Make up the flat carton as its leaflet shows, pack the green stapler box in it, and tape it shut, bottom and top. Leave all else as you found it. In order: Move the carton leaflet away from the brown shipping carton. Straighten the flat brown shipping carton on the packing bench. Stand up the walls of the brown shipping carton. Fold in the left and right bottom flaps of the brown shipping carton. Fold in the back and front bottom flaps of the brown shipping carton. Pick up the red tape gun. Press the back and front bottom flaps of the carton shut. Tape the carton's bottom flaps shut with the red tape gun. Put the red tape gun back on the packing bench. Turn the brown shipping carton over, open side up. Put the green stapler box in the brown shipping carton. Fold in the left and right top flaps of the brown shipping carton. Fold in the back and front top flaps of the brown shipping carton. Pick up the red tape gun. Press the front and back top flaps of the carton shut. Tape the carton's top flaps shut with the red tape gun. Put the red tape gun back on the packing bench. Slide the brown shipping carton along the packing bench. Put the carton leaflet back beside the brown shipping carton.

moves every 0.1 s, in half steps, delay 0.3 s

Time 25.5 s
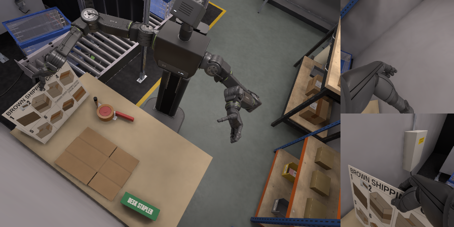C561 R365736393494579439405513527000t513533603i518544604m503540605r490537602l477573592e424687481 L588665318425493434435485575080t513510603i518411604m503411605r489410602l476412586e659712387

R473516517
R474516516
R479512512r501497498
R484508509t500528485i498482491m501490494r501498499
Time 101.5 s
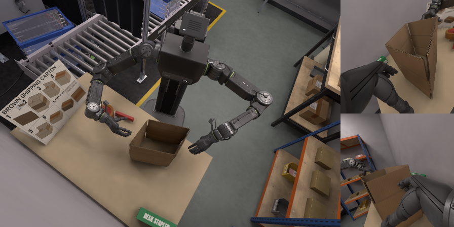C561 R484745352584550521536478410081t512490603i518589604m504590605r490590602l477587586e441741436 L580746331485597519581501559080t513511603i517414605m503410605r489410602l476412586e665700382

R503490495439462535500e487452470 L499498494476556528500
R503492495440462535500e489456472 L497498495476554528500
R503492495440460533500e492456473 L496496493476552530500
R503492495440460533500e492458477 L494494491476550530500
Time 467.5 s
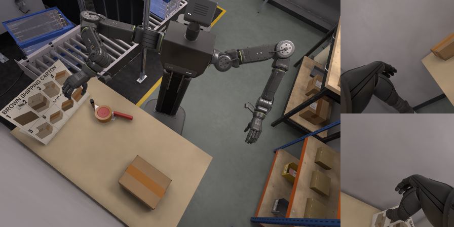C561 R428690361473593474432463436048t512509604i518570605m504570605r489571602l477572592e429670458 L650725340482588457533547582080t513510603i517411604m503411605r490410602l477413586e679650433

hold
hold
hold
hold
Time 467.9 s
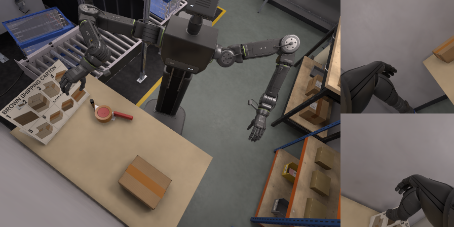C561 R428683361473593474432463436048t512509604i518570605m504570605r489571602l477572592e429662458 L650718340482588457533547582080t513510603i517411604m503411605r490410602l477413586e679643433

hold
hold
hold
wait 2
B500499496
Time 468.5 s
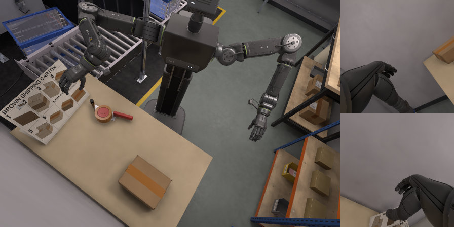C561 R428682361473593474432463436048t512509604i518570605m504570605r489571602l477572592e429662458 L650717340482588457533547582080t513510603i517411604m503411605r490410602l477413586e679642433

B499495482
B498489465
R493500506500500500500 B497486453
B497486452
B498489463
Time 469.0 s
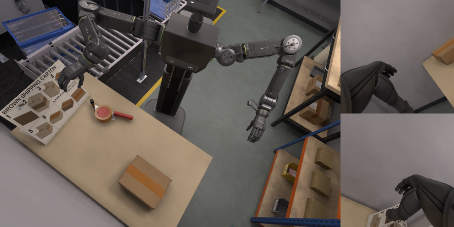C561 R423682369471593476429463440048t512509604i518570605m504570605r489571602l477572592e427662466 L642718336480588458537547580080t513510603i517411604m503411605r490410602l477413586e676642428

B499494482
hold
hold
hold
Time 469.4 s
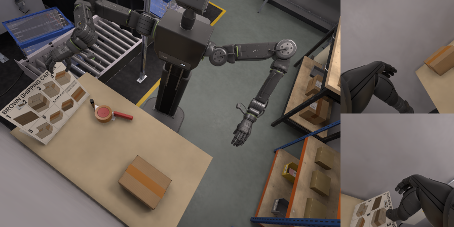C561 R407682387470593479423463448048t512509604i518570605m504570605r489571602l477572592e424662482 L622716331476588460546547576080t513510603i517411604m503411605r490410602l477413586e667642418

hold
hold
hold
hold
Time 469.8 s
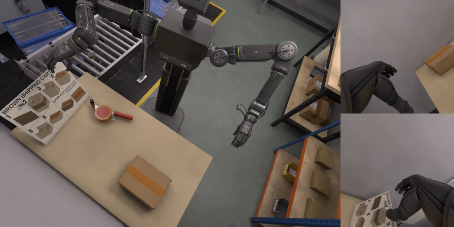C561 R409682386469593479423463447048t512509604i518570605m504570605r489571602l477572592e425662482 L624717330476588460545547576080t513510603i517411604m503411605r490410602l477413586e667642418

hold
hold
hold
hold
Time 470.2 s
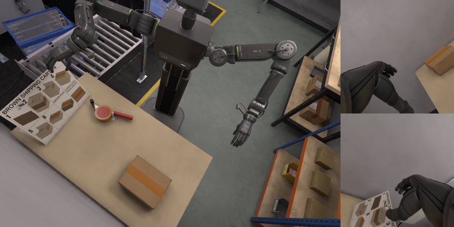C561 R408682386469593479423463448048t512509604i518570605m504570605r489571602l477572592e425662482 L624717331476588460545547576080t513510603i517411604m503411605r490410602l477413586e667642418

hold
hold
hold
hold
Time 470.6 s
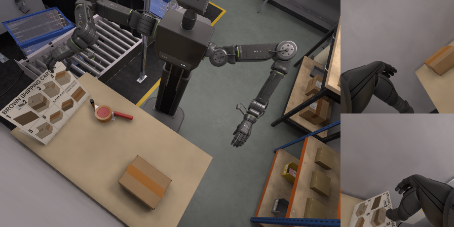C561 R409682386469593479423463448048t512509604i518570605m504570605r489571602l477572592e425662482 L624717331476588460545547576080t513510603i517411604m503411605r490410602l477413586e667642418

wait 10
R487508499496506495500
R467520495489512490500
R435540491480524478500
R409558491474536470500
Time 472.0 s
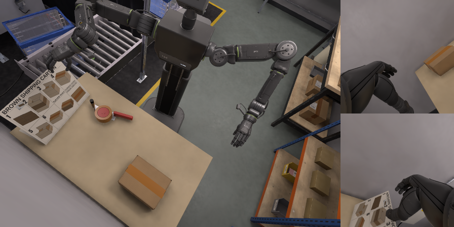C561 R409682386469593479423463448048t512509604i518570605m504570605r489571602l477572592e425662482 L624717331476588460545547576080t513510603i517411604m503411605r490410602l477413586e667642418

R388572498469546463500
R380580510467554460500
R377584529465560459500
R381588547467562460500
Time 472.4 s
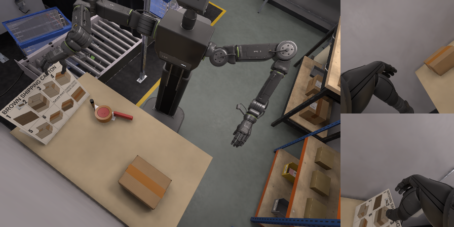C561 R399688384478594473413468462048t512509604i518570605m504570605r489571602l477572592e424663481 L624717331476588460545547576080t513510603i517411604m503411605r490410602l477413586e667642418

R383592561467564464500
R387594570468566466500
R390596569467564469500e499512494
R398592561467560473500e497506484
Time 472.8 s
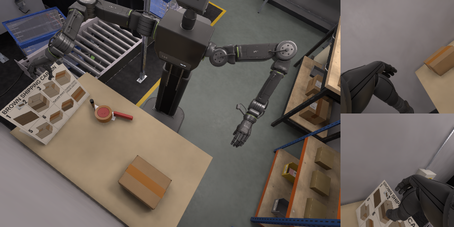C561 R380702387489592462401487496048t512509604i518570605m504570605r489571602l477572592e424666480 L624717331476588460545547576080t513510603i517411604m503411605r490410602l477413586e667642418

R416576547472548480500
R437556531477536486500
R463534520486522493500
hold
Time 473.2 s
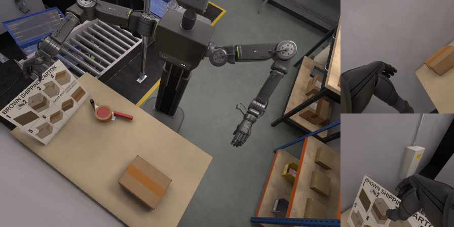C561 R362717397490586450405507530048t512509604i518570605m504570605r489571602l477572592e423667478 L624717331476588460545547576080t513510603i517411604m503411605r490410602l477413586e667642418

hold
hold
R501498502
hold
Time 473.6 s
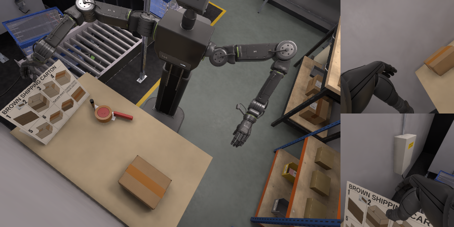C561 R356723399488582444410514540048t512509604i518570605m504570605r489571602l477572592e423668477 L624717331476588460545547576080t513510603i517411604m503411605r490410602l477413586e667642418

hold
hold
R499500503
hold
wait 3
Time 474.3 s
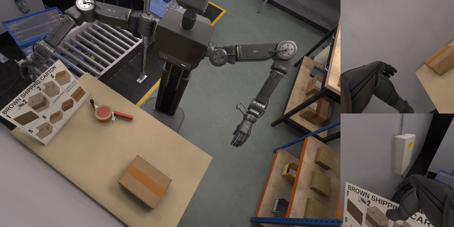C561 R356723399487582444410514541048t512509604i518570605m504570605r489571602l477572592e423668476 L624717331476588460545547576080t513510603i517411604m503411605r490410602l477413586e667642418

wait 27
R503506501
R504516500
R504534498
R506548498
R506558498
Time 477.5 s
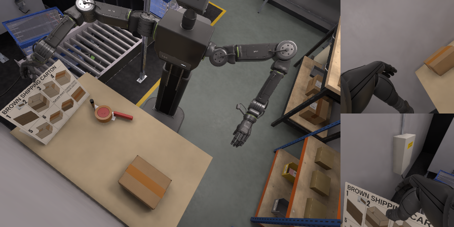C561 R356724399487582444410514541048t512509604i518570605m504570605r489571602l477572592e423668476 L624717331476588460545547576080t513510603i517411604m503411605r490410602l477413586e667642418

R504562498e497520482
R503558501e499522483 Le501502502
R503550501
R503536501
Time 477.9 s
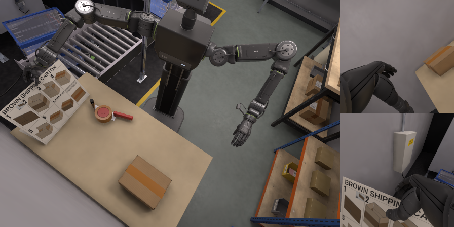C561 R356733399487582444410514541048t512509604i518570605m504570605r489571602l477572592e423670473 L624717331476588460545547576080t513510603i517411604m503411605r490410602l477413586e667642418

R501524502
hold
hold
hold
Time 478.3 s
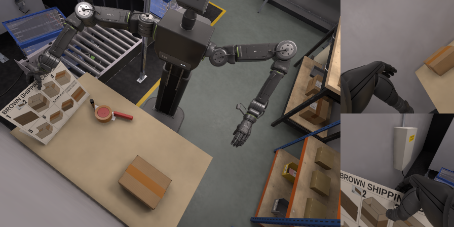C561 R356740399487582444410514541048t512509604i518570605m504570605r489571602l477572592e423673471 L624717331476588460545547576080t513510603i517411604m503411605r490410602l477413586e667642418

Rt500503500i500497500m500497500r500497500l500496500
Rt500505500i500495500m500495500r500495500l500494500
Ri500495500r500495500l500494500
R503500501t500505500i500495500m500495500r500495500l500494500
Rt500504500i500495500m500495500r500495500l500494500
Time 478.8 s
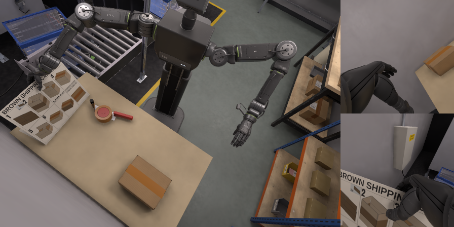C561 R356740399487582444410514541044t513511604i518568605m504568605r489568602l477568592e423673471 L624717331476588460545547576080t513510603i517411604m503411605r490410602l477413586e668642418

Rt500504500i500495500m500495500r500495500l500494500
Rt500503500i500495500m500495500r500495500l500495500
R501498502t500503500i500495500m500495500r500495500l500495500
Rt500504500i500495500m500495500r500495500l500495500
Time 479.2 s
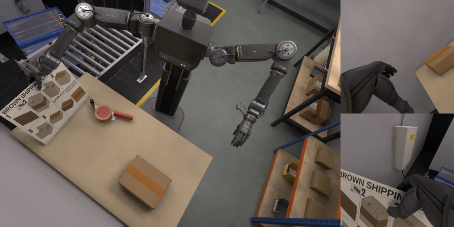C561 R356741399487582444410514541032t513517604i517561605m504562605r489562602l477561592e423673471 L624717331476588460545547576080t513510603i517411604m503411605r490410602l477413586e668642418

Rt500504500i500495500m500495500r500495500l500495500
Rt500504500i500495500m500495500r500495500l500495500
Rt500504500i500495500m500495500r500495500l500495500
Rt500504500i500495500m500495500r500495500l500495500
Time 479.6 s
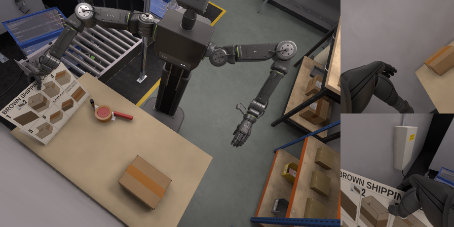C561 R356741399487582444410514541022t513521604i517555605m504556605r489556602l477555592e423673471 L624717331476588460545547576080t513510603i517411604m503411605r490410602l477413586e668642418

Rt500504500i500495500m500495500r500495500l500495500
Rt500504500i500494500m500495500r500495500l500495500
Rt500504500i500494500m500495500r500495500l500495500
Rt500505500i500494500m500495500r500494500
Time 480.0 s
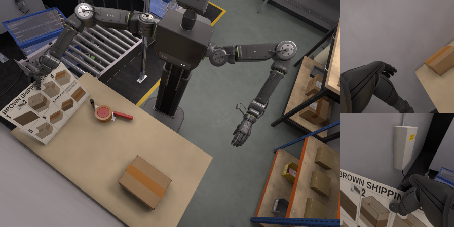C561 R356741399487582444410514541012t513525604i517549606m504550605r489550602l477549592e423673471 L624717331476588460545547576080t513510603i517411604m503411605r490410602l477413586e668642418

Rt500505500m500495500
Rt500505500i500498499
Rt501516494i499489496m500497498r500495500l500496500
Rt504531483i498480490m500494495
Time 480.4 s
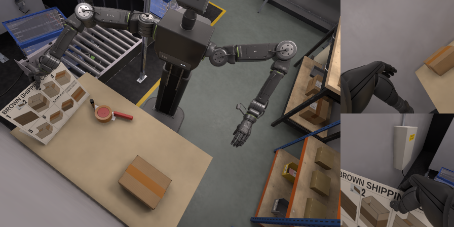C561 R356741399487582444410514541003t513529605i518545606m504544605r489543602l477544592e423673471 L624717331476588460545547576080t513510603i517411604m503411605r490410602l477413586e668642418

Rt506540472i498474485m501490493
Rm501491494
Ri497474485m502490495
Ri497473485r502493496l501498499
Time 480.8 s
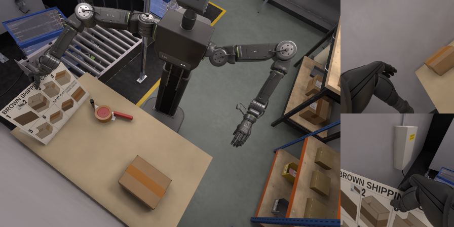C561 R356741398488582444410514541000t514533604i518543606m503541604r489539603l477540592e423673471 L624717331476588460545547576080t513510603i517411604m503411605r490410602l477413586e668642418

Rt505537474
hold
R501498502501502502500
hold
Rt505539473m502492495r501496498
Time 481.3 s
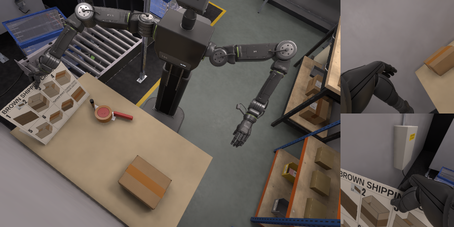C561 R356740398488582444410515540000t514532604i518542606m502539604r490537602l477539591e423673471 L624717331476588460545547576080t513510603i517411604m503411605r490410602l477413586e668642418

hold
hold
hold
hold
Rt504539473m499493495
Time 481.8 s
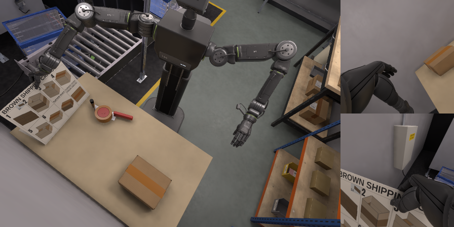C561 R356740399488582444410515541000t514532604i518542606m504540604r490537602l477539591e423673471 L624717331476588460545547576080t513510603i517411604m503411605r490410602l477413586e668642418

hold
hold
hold
hold
Rm498493496l502499500
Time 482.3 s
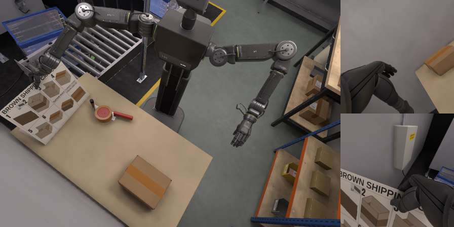C561 R356740399488582444410515541000t514532604i518542606m507540604r490537602l479538591e423673471 L624717331476588460545547576080t513510603i517411604m503411605r490410602l477413586e668642418

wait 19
Ri497475485m498492495r501495497l501498499
hold
Rm499493496
Rt505539474m501495498
hold
Rm499493496r503495497
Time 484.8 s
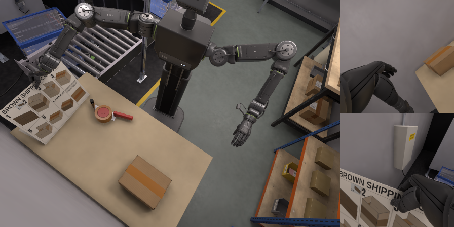C561 R356740399488582444410515541000t514532604i518542605m503540604r489537602l478538591e423673471 L624717331476588460545547576080t513510603i517411604m503411605r490410602l477413586e668642418

hold
Rt504539474m501495497
Rr501496497
hold
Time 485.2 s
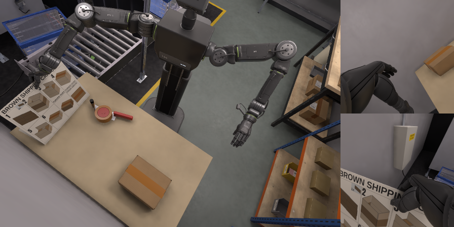C561 R356740399488582444410514541000t514532604i518542605m503540604r490538602l478538591e423673471 L624717331476588460545547576080t513510603i517411604m503411605r490410602l477413586e668642418

hold
Rm499493496r500497498
hold
hold
Rt504538474m502496498
